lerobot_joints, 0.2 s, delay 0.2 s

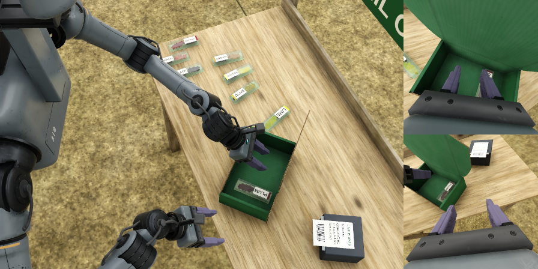R joints 8 60 -37 131 -22 -52 -104, 464 -216 161, 72 18 -67, 24 -97 0, 70. L joints 33 14 -50 88 -18 -65 -121, 613 8 115, 66 -14 -74, -21 -98 0, 45. Torso joints 474. Base. Camera 454 -551 1289, -2 48 -88, 100 0 -2
{"right_j1.pos": 8.0, "right_j2.pos": 60.1, "right_j3.pos": -36.5, "right_j4.pos": 130.5, "right_j5.pos": -22.0, "right_j6.pos": -52.0, "right_j7.pos": -103.7, "right_grip.pos": 74, "left_j1.pos": 33.3, "left_j2.pos": 14.3, "left_j3.pos": -50.3, "left_j4.pos": 88.4, "left_j5.pos": -17.9, "left_j6.pos": -64.7, "left_j7.pos": -120.5, "left_grip.pos": 48, "t1.pos": 473.6, "forward.pos": 0.0, "left.pos": 0.0, "turn_left.pos": 0.0}

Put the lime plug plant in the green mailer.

{"right_j1.pos": 8.0, "right_j2.pos": 60.0, "right_j3.pos": -36.6, "right_j4.pos": 130.5, "right_j5.pos": -21.9, "right_j6.pos": -52.1, "right_j7.pos": -103.8, "right_grip.pos": 74, "left_j1.pos": 34.4, "left_j2.pos": 18.6, "left_j3.pos": -49.8, "left_j4.pos": 87.3, "left_j5.pos": -10.8, "left_j6.pos": -71.0, "left_j7.pos": -113.6, "left_grip.pos": 53, "t1.pos": 473.6, "forward.pos": 0.1, "left.pos": 0.0, "turn_left.pos": 0.0}
